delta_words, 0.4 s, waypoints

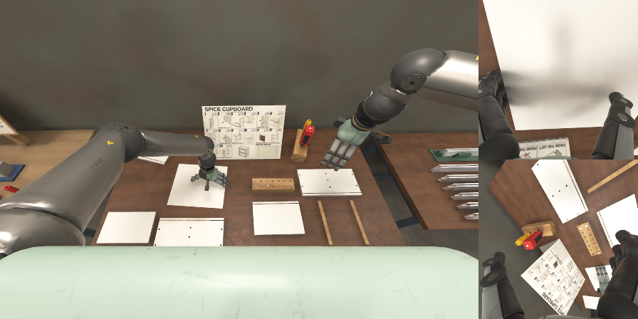R 346 491 379, 7 97 25, -43 26 -86, 126, tips 0 -92 134, 23 90 136, 0 90 136, -23 90 136. L -157 840 394, -9 100 1, -99 -9 7, 126, tips 0 91 135, 23 -89 137, 0 -90 137, -23 -90 137. Base. Head 0 57. Camera 854, 0 84 54, 100 0 0

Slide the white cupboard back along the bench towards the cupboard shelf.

R right 0t500499499i500501500m500500500r500501499 L left 28 down 1 near 1 tipleft 1t500500499i500502501m500503501r500502501 B500500500
